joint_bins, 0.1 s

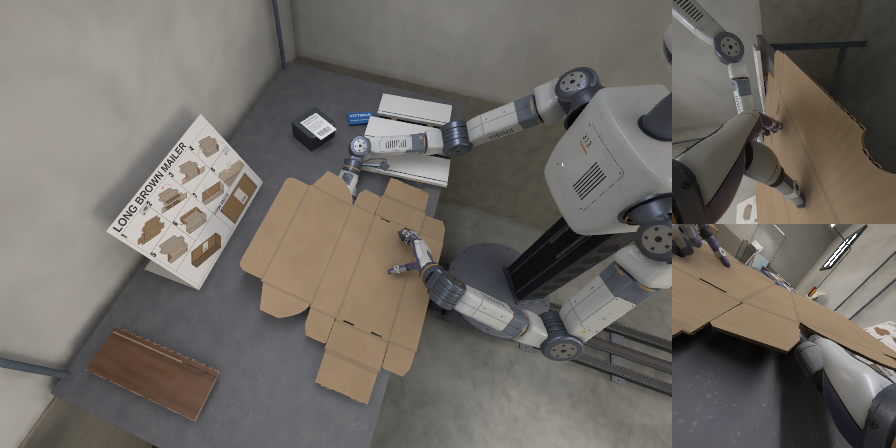R joints 45 13 -12 47 75 -66 -75, 704 -143 -28, 18 35 -92, 43 81 39, 29, tips 56 104 74, 27 144 97, 5 151 105, -18 145 97, -40 123 85. L joints 20 20 -20 99 74 -68 -114, 555 55 22, 68 -41 -61, 49 87 -4, 96, tips 12 14 122, 19 -104 125, 4 -106 126, -13 -107 122, -28 -104 102. Torso joints 651. Base. Camera 779 490 982, -4 -50 -86, -100 9 0

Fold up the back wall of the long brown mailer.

128 128 128 127 128 128 128 75 128 128 128 128 128 128 128 128 128 128 128 128 128 128 128 127 128 128 126 129 129 125 255 128 128 128 128 128 128 128 128 128 128 128 128 128 128 128 128 128 128 128
